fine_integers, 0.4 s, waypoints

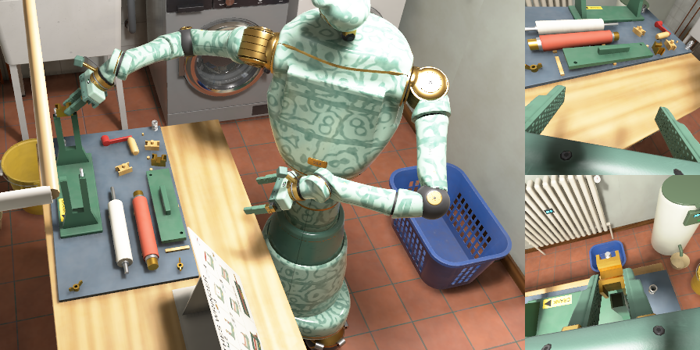R 269 -737 250, 41 -64 -65, -84 -55 1, 27. L 330 -137 173, 0 -85 -53, -100 -1 1, 110. Base. Camera 1549 125 1532, -69 -14 -71, -29 95 9
26877,-73669,24995,22346,-12009,10151,2702,32988,-13689,17290,16180,-16006,8816,11000,0,0,0

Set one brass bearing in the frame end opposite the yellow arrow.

26893,-73538,16976,22335,-12010,10171,0,32991,-13676,17290,16179,-16004,8818,11000,24,-6,0
